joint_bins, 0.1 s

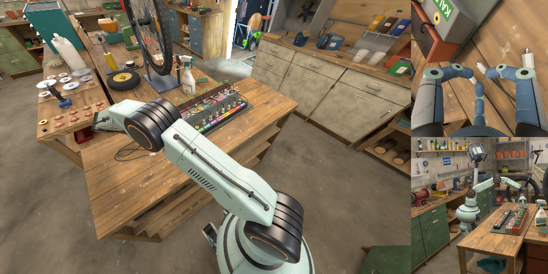R joints -23 51 62 -41 69 -65, 618 118 920, 17 -55 -82, -25 78 -58, 25, tips 0 -21 133, 17 10 133, -18 10 133. Torso joints 267. Base. Camera 34 165 1510, 50 -37 -78, -60 -80 0

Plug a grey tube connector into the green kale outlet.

128 132 126 126 128 130 45 128 128 128 128 128 128 128 128 128 128 128 128 128
